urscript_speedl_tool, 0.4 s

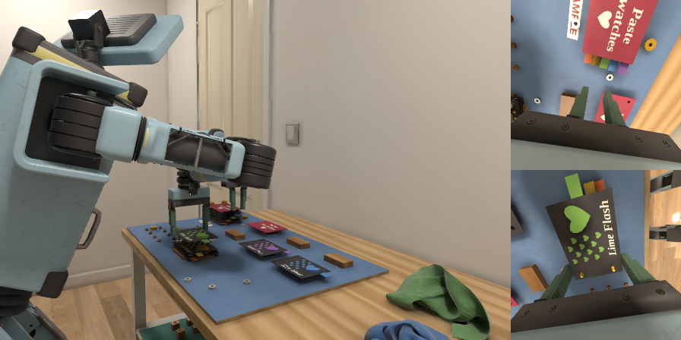R -190 290 1030, 0 100 1, -85 0 -52, 87. L -59 270 1248, 0 100 1, 85 0 53, 28. Base. Camera 358, 0 11 99, 100 -1 0

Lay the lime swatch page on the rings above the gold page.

speedl(in_tool([0.000, 0.000, 0.019, 0.00, 0.00, 0.00]), a=5) # right
rq_move(72) # right
speedl(in_tool([0.000, 0.000, 0.000, 0.00, 0.00, 0.00]), a=5) # left
rq_move(190) # left
set_base([0.000, 0.000, 0.000])
